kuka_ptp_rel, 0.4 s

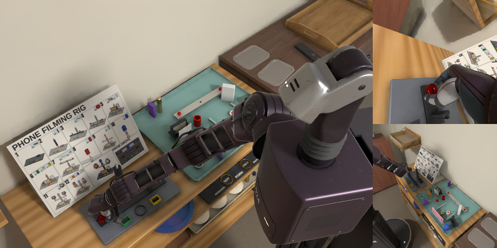R joints 22 28 -34 59 10 -39 44, 526 -279 36, -1 -1 -100, 96 -28 -1, 12, tips 17 23 105, 12 57 106, 6 38 58, -8 35 52, -18 35 47. Torso joints 832. Base. Camera 340 337 1184, -11 -64 -76, -98 18 -1

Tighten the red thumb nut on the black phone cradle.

GRIP(18.0)
SET_thumb({thumb_x -7.8, thumb_y -4.6, thumb_z -0.9})
SET_index({index_x 6.7, index_y 4.4, index_z -0.9})
